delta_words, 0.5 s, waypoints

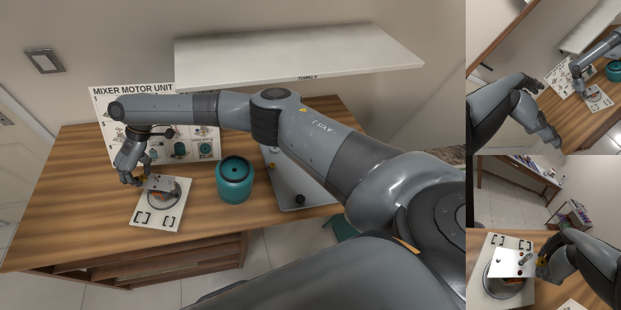R -280 562 332, 1 100 0, -59 1 -81, 17, tips 16 30 122, 25 64 124, 6 62 122, -13 40 64. L -423 103 136, -1 100 0, -1 0 -100, 96, tips 17 13 122, 29 -106 123, 6 -107 125, -18 -107 121. Base. Head -20 54. Camera 1589, 0 80 59, 100 0 0

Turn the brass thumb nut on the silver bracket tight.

R near 2 cw 27 open 9t501495500i500503500m500507501r500500501 L right 1 up 1 tipaway 0 B500500501
